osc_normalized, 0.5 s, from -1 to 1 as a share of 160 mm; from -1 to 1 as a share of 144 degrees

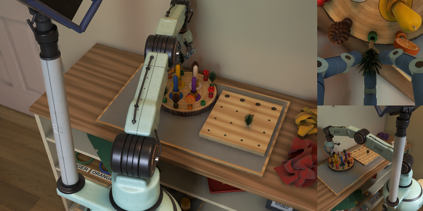R 695 179 142, 12 3 -99, -27 96 0, 26, tips 0 -21 146, 18 10 146, -18 10 146. Base. Camera -690 -456 1258, 64 35 -68, 45 -89 -4

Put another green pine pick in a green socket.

[0.006, -0.003, -0.123, 0.000, 0.000, 0.000, 0.84, 0.000, 0.000, 0.000, 0.000, 0.000, 0.000, 0.000, 0.000, 0.000, 0.000, 0.000, 0.000]
